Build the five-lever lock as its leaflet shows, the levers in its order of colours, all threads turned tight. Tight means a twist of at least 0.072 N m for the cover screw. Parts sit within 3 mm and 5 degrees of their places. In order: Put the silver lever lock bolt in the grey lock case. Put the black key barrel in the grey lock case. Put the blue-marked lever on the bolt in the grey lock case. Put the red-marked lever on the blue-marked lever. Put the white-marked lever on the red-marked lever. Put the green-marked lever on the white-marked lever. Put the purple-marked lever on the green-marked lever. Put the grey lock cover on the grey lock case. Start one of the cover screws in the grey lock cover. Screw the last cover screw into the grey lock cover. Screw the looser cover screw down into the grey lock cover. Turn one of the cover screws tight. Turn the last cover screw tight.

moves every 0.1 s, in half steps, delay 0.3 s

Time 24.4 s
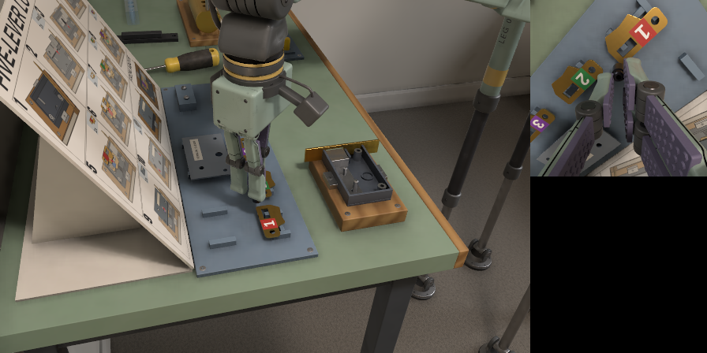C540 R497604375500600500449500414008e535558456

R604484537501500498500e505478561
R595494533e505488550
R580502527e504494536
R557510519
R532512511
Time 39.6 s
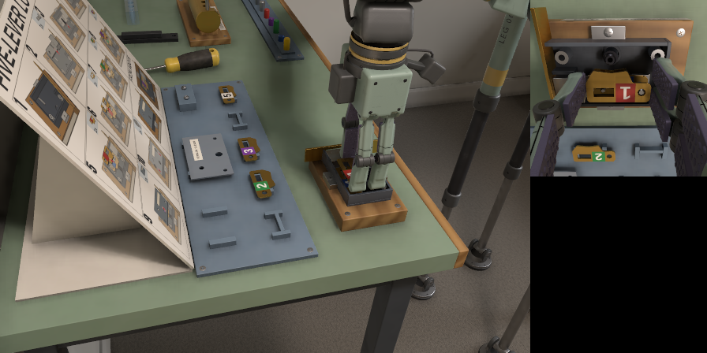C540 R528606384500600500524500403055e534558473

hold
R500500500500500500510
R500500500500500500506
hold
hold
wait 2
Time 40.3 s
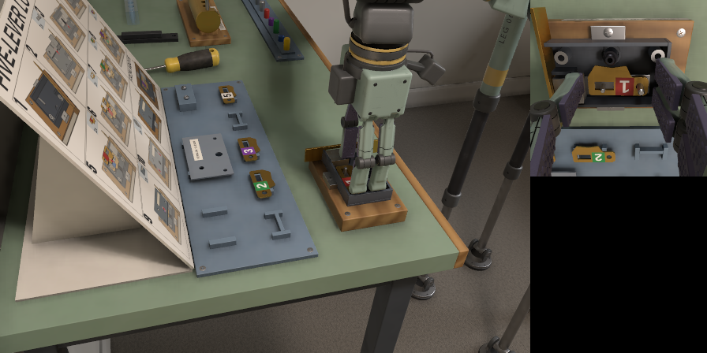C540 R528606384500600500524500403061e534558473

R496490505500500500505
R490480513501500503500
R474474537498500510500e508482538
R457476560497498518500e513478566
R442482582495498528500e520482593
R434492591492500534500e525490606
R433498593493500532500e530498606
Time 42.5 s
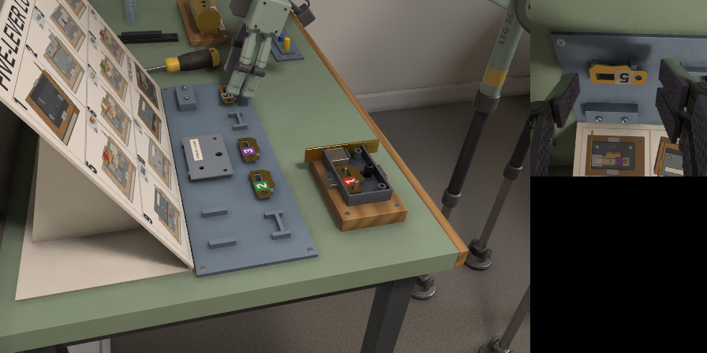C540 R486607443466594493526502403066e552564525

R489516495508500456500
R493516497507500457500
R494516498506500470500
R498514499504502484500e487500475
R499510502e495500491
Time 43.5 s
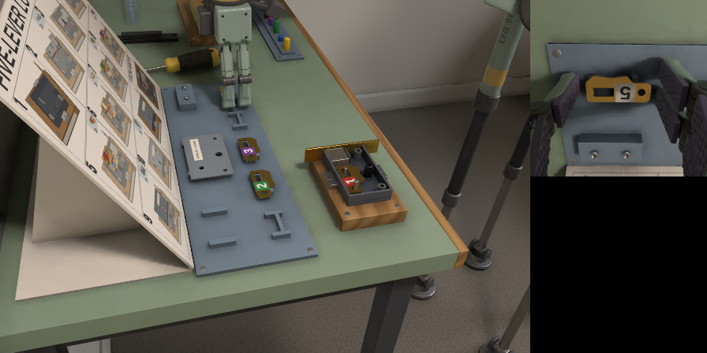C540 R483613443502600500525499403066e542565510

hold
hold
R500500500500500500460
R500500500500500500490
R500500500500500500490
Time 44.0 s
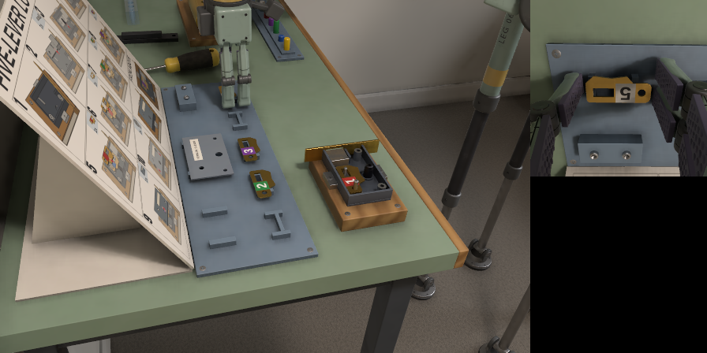C540 R484613443501600500525499403056e542565510

R500500500500500500490
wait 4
R502488496
R506476490
R525468467
R544466442
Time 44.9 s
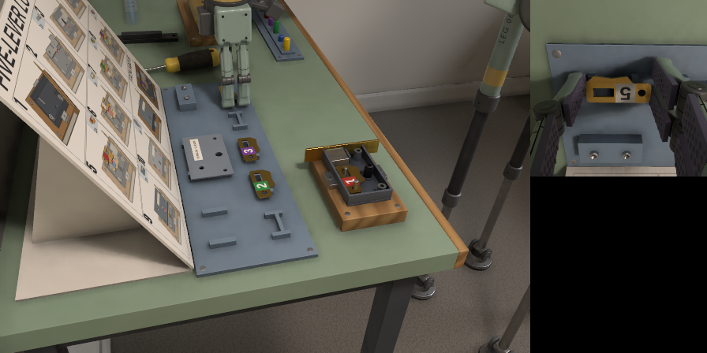C540 R484612443502600500525499403055e542565510

R557468420e492474468
R566474410502500501500e490472461
R573480403e487480453
R573486403499500502500e488484452
R573488403e486484444
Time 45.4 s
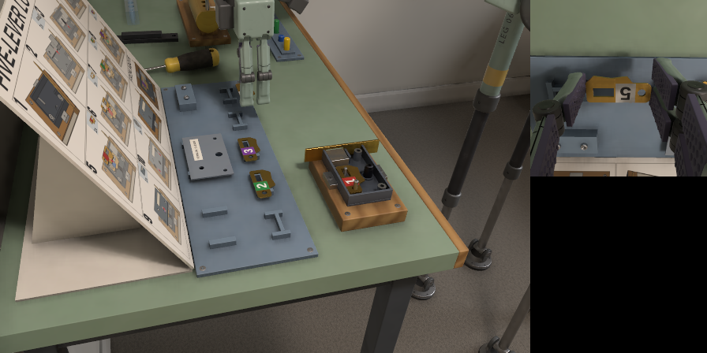C540 R495604427501600500525500403055e540559503

R573490403e487486438
R573494403e487488432
R573500403500502500500e489490428
R564502414e492492432
R554506427e495496439
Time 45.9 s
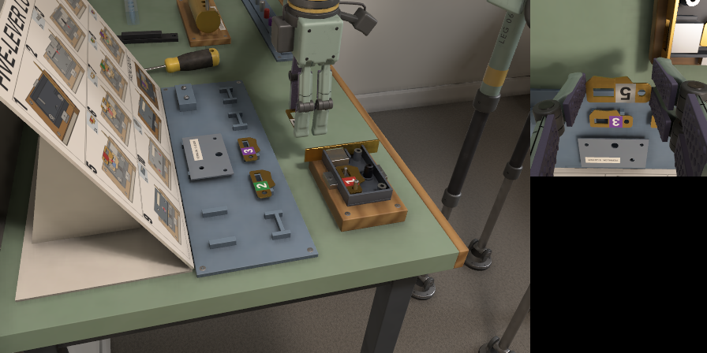C540 R515601401500600500525500403055e537555487

R537510448e496502457
R521510470e497504477
R509508489e499504493
Re500502500
R500500500
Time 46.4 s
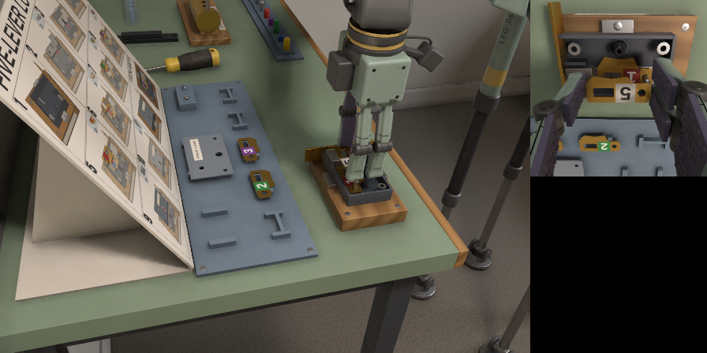C540 R527603384500600501524501403055e535554473

hold
hold
R499504502
R499508502
R499508502
R500508500
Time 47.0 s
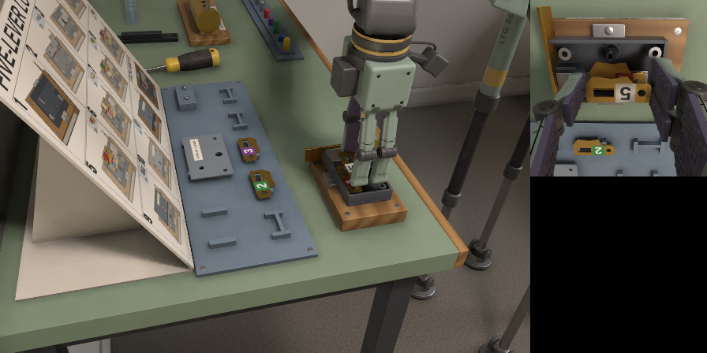C540 R528603384500600500524500403055e535554473

R500506500
R498506499
hold
R500502500
hold
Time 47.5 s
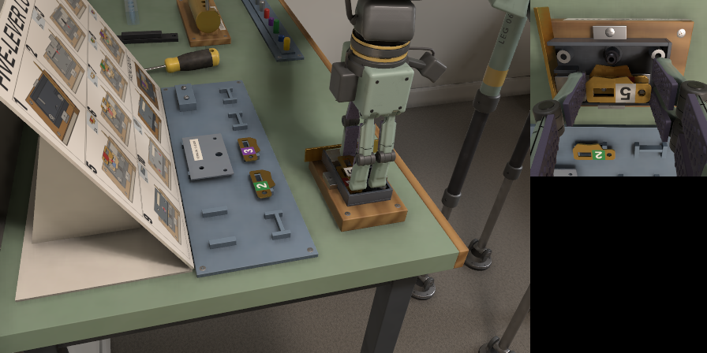C540 R528605384500600500524501403055e535555473

hold
hold
R500500500500500500510
R500500500500500500506
hold
hold
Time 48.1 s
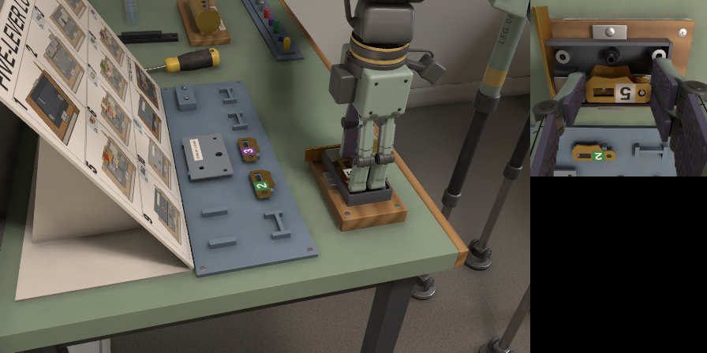C540 R528606384500600500524500403056e535556473

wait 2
R496490498
R489482500497500501505
R466478503495500507500
R440482508490500513500e504490521
R423494509484500522500e503496534
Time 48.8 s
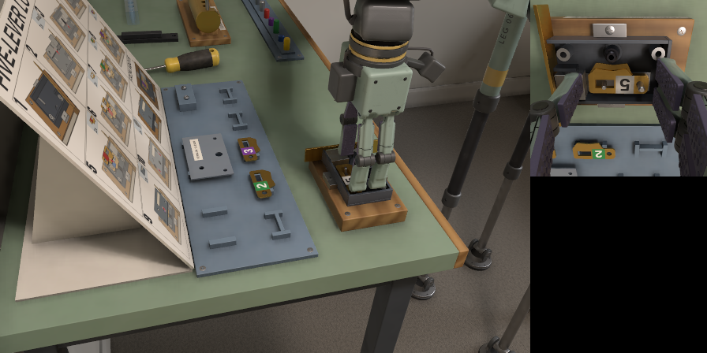C540 R527604384499600500524500403062e535555473

R410506508481500529500e502508546
R414518508479500530500e501516550
R428526507480500526500
R455524505488500519500
R478520502493500512500
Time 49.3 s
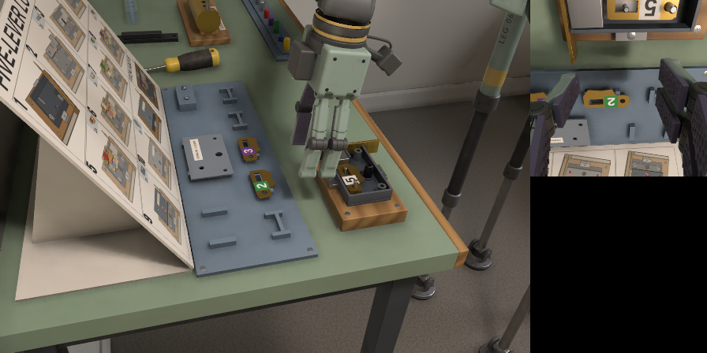C540 R507603386480597486525491404066e536556482

R492512499
hold
hold
hold
R496506498511500485500
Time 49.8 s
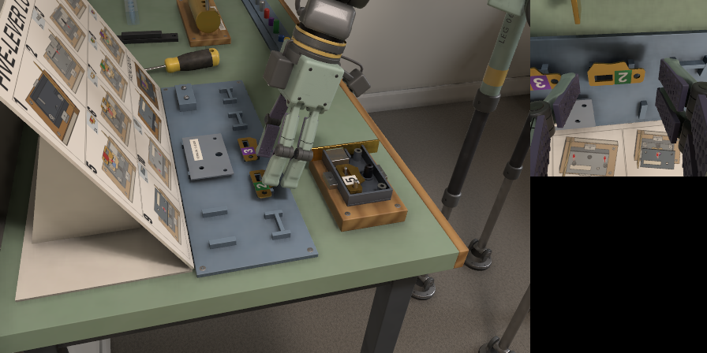C540 R500608386471594480526488404066e536559487

R491510496521500470500
R490516492526500463500
R492518492524500464500
R495516496517500475500
R498514499510500487500
R500510500e501496487
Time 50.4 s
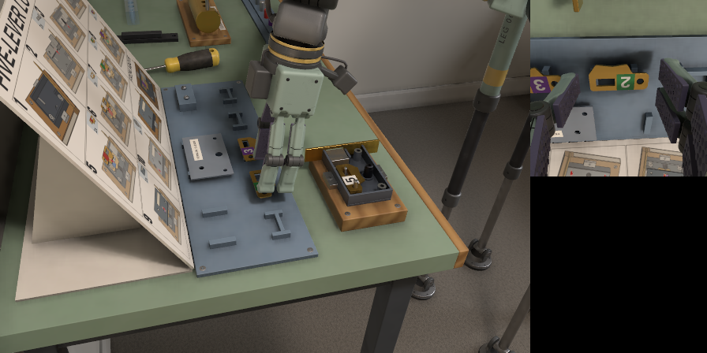C540 R499610385491599494525496403066e533561472

R500506500500500500460e501496498
R500502500500500500460
R500500500500500500460
R500500500500500500460
R500500500499500502490
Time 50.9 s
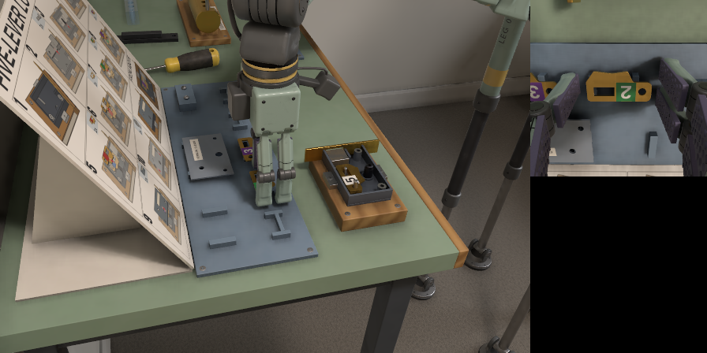C540 R498613385500600500524500403063e533562468

R500500500500500500490
R500500500500500500490
hold
hold
hold
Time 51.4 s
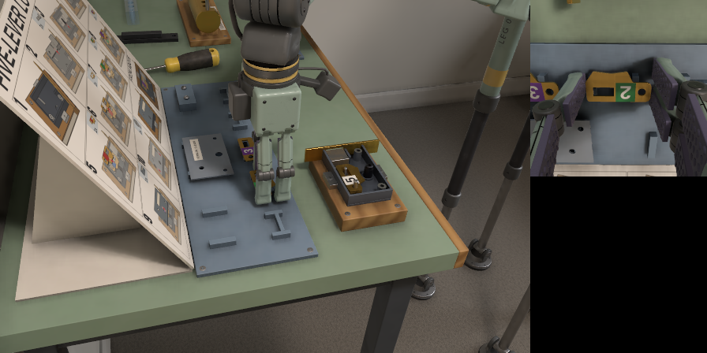C540 R498613385500600500524500403055e533562468

hold
R500488500
R506476500
R529460499
R555454499
R580456496e509466519
R597468497e509470521
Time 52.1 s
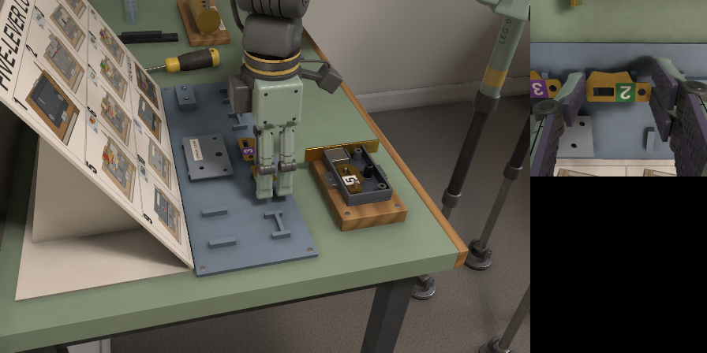C540 R501608385500600500524500403055e534560468

R598482498e506480518
R588496498e504490512
R560506497
R531512498
R513510501
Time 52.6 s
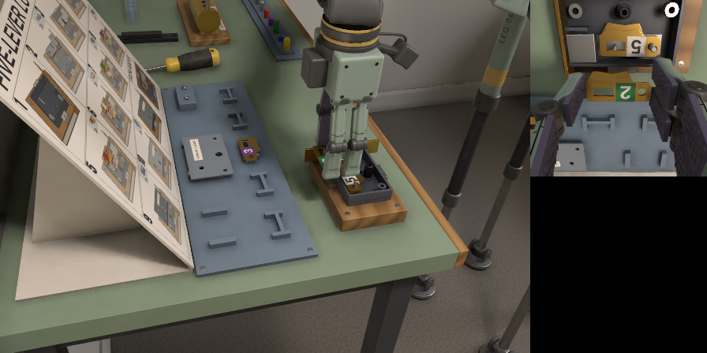C540 R524601384499600500525500403055e536553473

hold
R500500500
hold
hold
R498504499
R497508497
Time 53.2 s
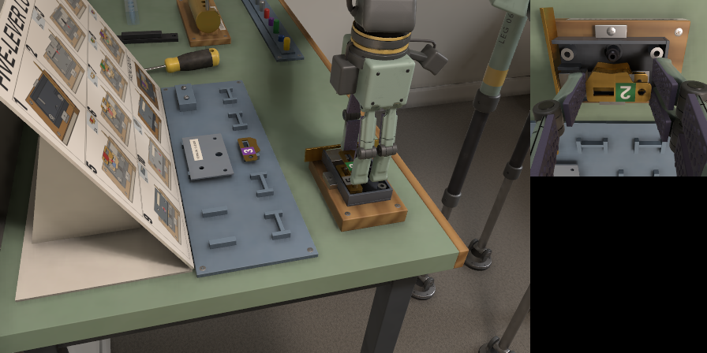C540 R528603384500600500524500403055e535554473

R499512497
R500510500
R500508500
R500506500
R500504500
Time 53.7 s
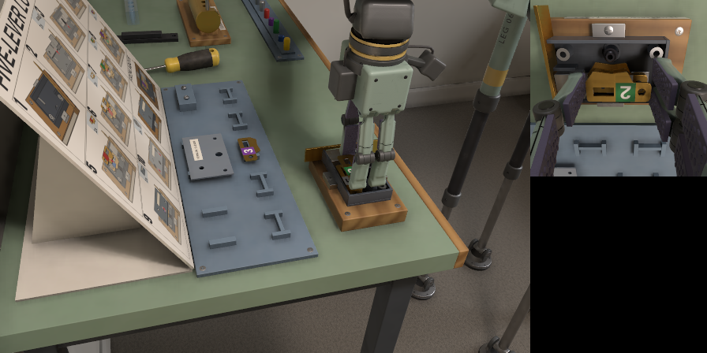C540 R528605384500600500524500403055e535555473

R500502500
hold
hold
R500500500500500500510
R500500500500500500506
hold
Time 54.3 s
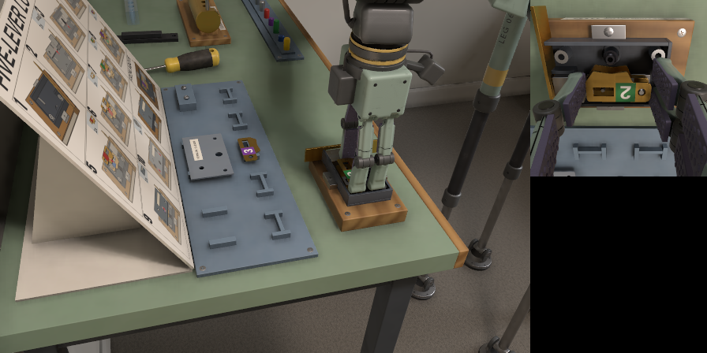C540 R528606384500600500524500403055e535556473

hold
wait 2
R494490504500500500505
R483480510499500502500
R458478528494500508500
R432484548490500518500e509488560
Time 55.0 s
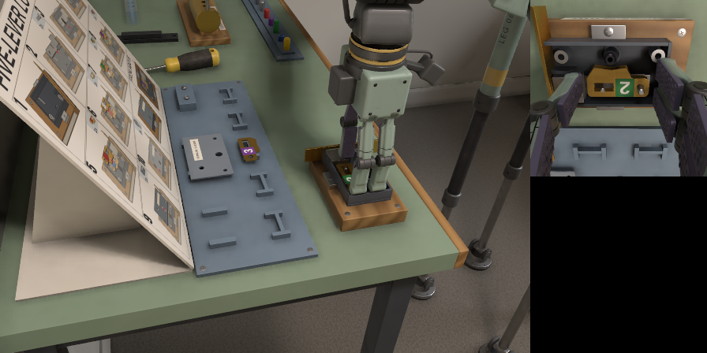C540 R527605384500600500524500403062e535556473

R411496563487500525500e513496583
R400506569485500531500e515508593
R404518564485500531500e515520589
R421524554487500527500e515524573
R446526536490500518500e511522552
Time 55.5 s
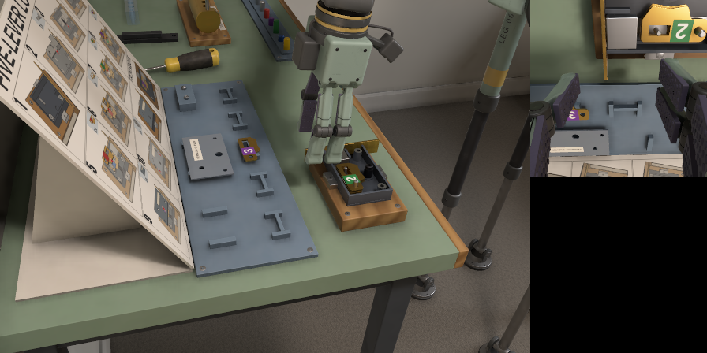C540 R508603397483598491525495403066e537555490

R469522522495500511500
R488512508
hold
R501500498
hold
